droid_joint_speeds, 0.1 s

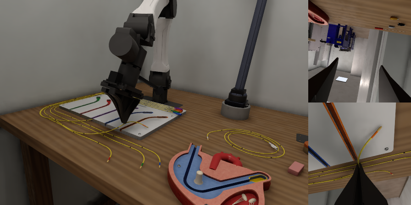R joints 18 4 120 34 100 21, 377 -212 861, 41 -5 -91, 10 100 -1, 2. L joints -6 -42 154 3 77 -6, 355 299 945, 90 -12 -41, 14 99 1, 75. Camera 782 154 1089, -79 -53 -31, -57 82 5

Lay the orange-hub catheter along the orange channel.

[-0.13, -0.07, 0.17, -0.11, -0.29, -0.61, 0.98, 0.00, 0.00, 0.00, 0.00, 0.00, 0.00, 0.00]
